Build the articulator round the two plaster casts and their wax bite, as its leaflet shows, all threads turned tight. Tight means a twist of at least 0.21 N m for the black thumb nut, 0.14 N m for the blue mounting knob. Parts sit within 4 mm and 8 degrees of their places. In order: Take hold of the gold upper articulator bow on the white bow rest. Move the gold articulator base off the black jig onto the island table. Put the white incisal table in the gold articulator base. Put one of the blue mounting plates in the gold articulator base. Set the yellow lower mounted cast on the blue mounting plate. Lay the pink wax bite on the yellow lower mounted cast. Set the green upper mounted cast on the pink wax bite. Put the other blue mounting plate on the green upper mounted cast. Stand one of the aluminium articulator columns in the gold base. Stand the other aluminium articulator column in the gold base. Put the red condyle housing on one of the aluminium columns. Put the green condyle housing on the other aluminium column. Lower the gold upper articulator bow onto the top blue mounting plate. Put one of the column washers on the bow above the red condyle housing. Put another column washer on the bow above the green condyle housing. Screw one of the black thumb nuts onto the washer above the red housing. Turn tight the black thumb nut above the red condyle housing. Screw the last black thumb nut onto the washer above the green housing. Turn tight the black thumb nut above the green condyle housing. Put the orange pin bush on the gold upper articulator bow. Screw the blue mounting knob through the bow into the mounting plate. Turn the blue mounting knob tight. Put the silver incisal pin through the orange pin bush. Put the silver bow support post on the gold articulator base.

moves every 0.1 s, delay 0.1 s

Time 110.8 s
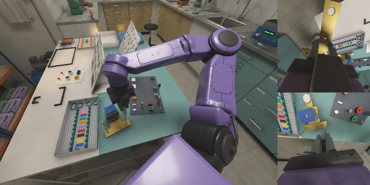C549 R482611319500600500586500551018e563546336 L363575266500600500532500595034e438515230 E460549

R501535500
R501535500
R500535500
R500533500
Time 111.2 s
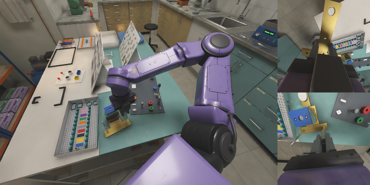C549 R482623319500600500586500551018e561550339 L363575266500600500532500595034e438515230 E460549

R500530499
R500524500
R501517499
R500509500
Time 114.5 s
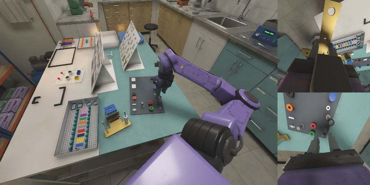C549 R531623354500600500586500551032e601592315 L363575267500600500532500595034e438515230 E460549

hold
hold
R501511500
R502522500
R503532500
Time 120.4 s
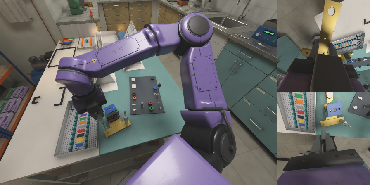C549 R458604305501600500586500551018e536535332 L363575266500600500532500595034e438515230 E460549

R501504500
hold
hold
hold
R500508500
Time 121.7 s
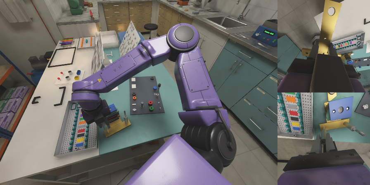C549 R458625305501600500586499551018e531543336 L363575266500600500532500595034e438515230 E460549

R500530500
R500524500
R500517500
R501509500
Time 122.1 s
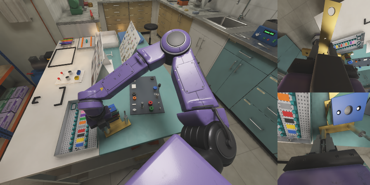C549 R458634305501600500586500551018e528547338 L363575266500600500532500595034e438515230 E460549

R501504499
hold
hold
R500500500
R500500500500500500510
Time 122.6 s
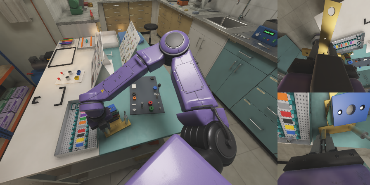C549 R458635305500600500586500551018e528547338 L363575266500600500532500595034e438515230 E460549

hold
R500498500
R500487500
R500472500
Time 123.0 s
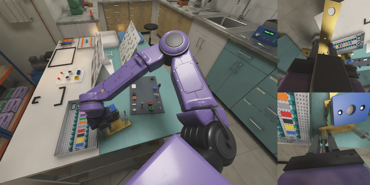C549 R458635305500600500586500551028e528547338 L363575266500600500532500595034e438515230 E460549

R500453500
R503442504
R512452520
R523473539
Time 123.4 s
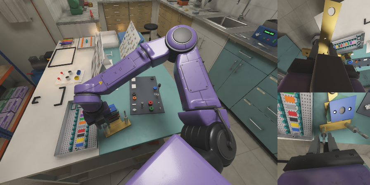C549 R458619306500600500586500551028e535540336 L363575266500600500532500595034e438515230 E460549

R533498554
R538513561
R544521560
R548523556500500500511
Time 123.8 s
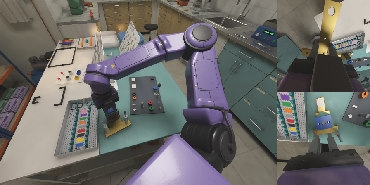C549 R468618323500600499586500551028e551544338 L363575266500600500532500595034e438515229 E460549

R555524549
R559524543
R564524538501500499500
R567524534
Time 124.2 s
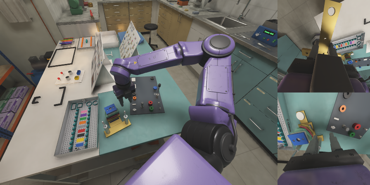C549 R487626340499600499586501551039e572554336 L363575266501600500532500595034e438515230 E460549

R568523529
R566522523
R554519517
R541515511
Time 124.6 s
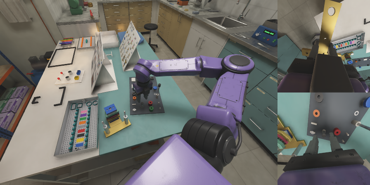C549 R509633350499600500586501551039e592573327 L363575266501600500532500595034e438515230 E460549

R524509506
hold
hold
hold
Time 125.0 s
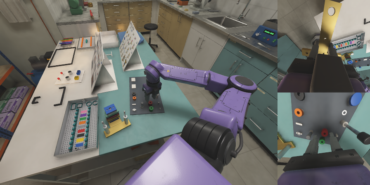C549 R517636353499600500586501551039e596581323 L363575266500600500532500595034e438515230 E460549

hold
hold
R502511499
R503522499
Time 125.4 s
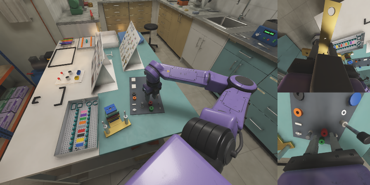C549 R517636353500600500586500551039e596581323 L363575266500600500532500595034e438515230 E460549

R503530499 L500499500
R501530500
R500525500
R500517500
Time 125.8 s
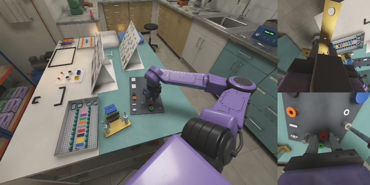C549 R518645352500600500586500551039e595581324 L363575266500600500532500595034e438515230 E460549

R500509500
hold
hold
hold
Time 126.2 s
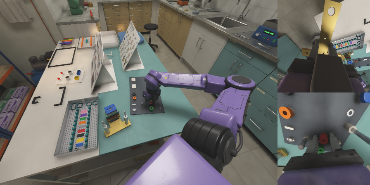C549 R518649353500600500586500551039e595581324 L363575266500600500532500595034e438515230 E460549

R500500499500500500481
hold
hold
hold
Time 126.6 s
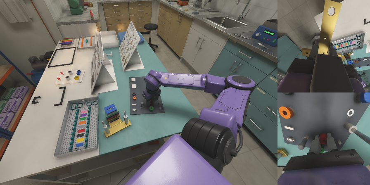C549 R517649352500600500586500551025e595581324 L363575266500600500532500595034e438515230 E460549

R500500500500500500493
R500500500500500500504
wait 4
R500490500
R498478498
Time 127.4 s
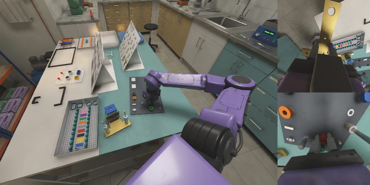C549 R517648352500600500586500551025e595581324 L363575266500600500532500595034e438515230 E460549

R490462491
R480452481
R468448470
R459451461
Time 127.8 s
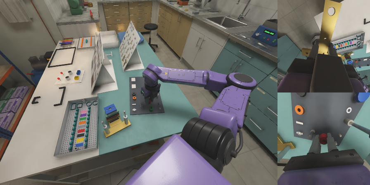C549 R512634347500600501586500551025e593575326 L363575266500600500532500595034e438515230 E460549

R453454456
R451455454
R451455454
R452456455
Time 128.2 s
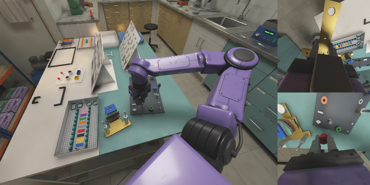C549 R496618333501600501586498551025e579553332 L363575266500600500532500595034e438515230 E460549

R458462460
R465469467
R476479477
R485487486
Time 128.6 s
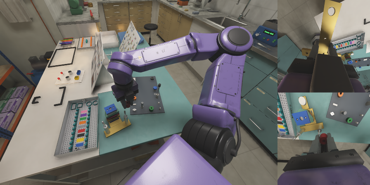C549 R484607321501600501586499551025e566541333 L363575267500600500532500595034e438515230 E460549

R493494493
hold
hold
hold
hold
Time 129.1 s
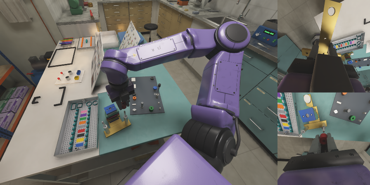C549 R482605319500600500586500551025e564540332 L363575266500600500532500595034e438515230 E460549

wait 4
R500507500
R500516500
R501523500
R501524500
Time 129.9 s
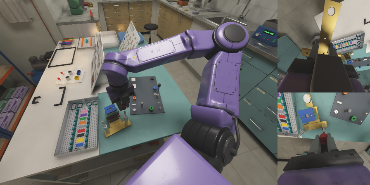C549 R482609319501600500586500551025e563541333 L363575266500600500532500595034e438515230 E460549

R501520500
R500515499
R500511499
R500509500
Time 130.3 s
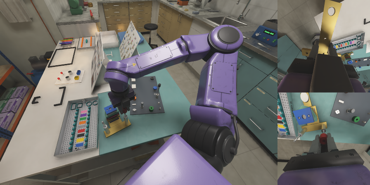C549 R482615319500600500586500551025e562543335 L363575266500600500532500595034e438515230 E460549

R500506500
hold
hold
hold
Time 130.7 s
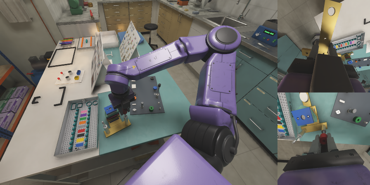C549 R482617319500600500586500551025e562543335 L363575266500600500532500595034e438515230 E460549

R501508500
R500516500
R500524500
R500525500
R501522500
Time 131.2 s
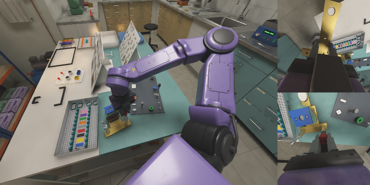C549 R482623319501600500586500551025e560545336 L363575266500600500532500595034e438515230 E460549

R501516499
hold
R500504499
R500501500
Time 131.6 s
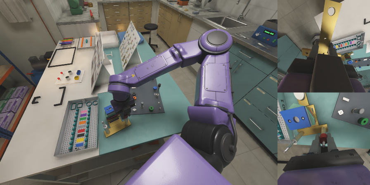C549 R482628319500600500586500551025e559546337 L363575266500600500532500595034e438515230 E460549

hold
hold
R500500500500500500510
hold
hold
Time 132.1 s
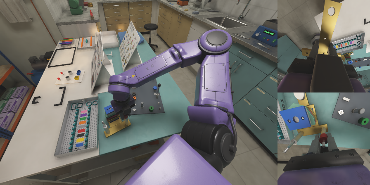C549 R482628319500600500586500551035e559546337 L363575266500600500532500595034e438515230 E460549

hold
R500493500
R501480500
R506467504
R517460510
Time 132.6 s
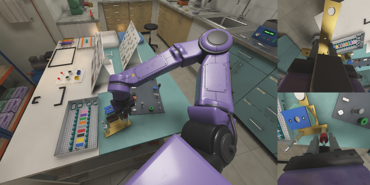C549 R482624319500600500586500551035e561545336 L363575266500600500532500595034e438515230 E460549

R533470520
R548491529
R560511536
R564522538e565575481
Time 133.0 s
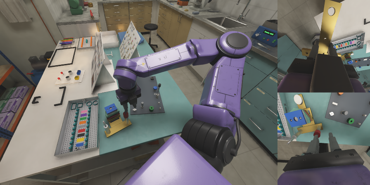C549 R493616327500600500586500551035e580552332 L363575267501600500532500595034e438515230 E460549

R561529537500499500504
R555537533e544592470
R543541525501500499500
R529541515
